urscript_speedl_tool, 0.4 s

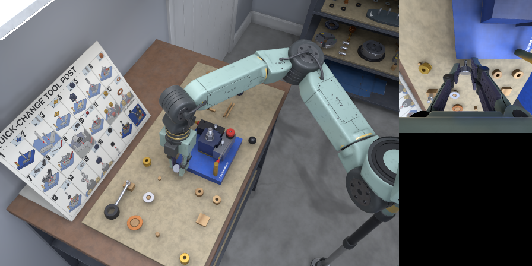R -50 851 516, -3 100 -6, 90 0 -44, 24. Base. Camera 906, 1 80 60, 100 -1 0

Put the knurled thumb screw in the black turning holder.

speedl(in_tool([0.021, 0.001, 0.000, 0.01, 0.06, 0.00]), a=5)
rq_move(214)
set_base([0.000, 0.000, 0.000])
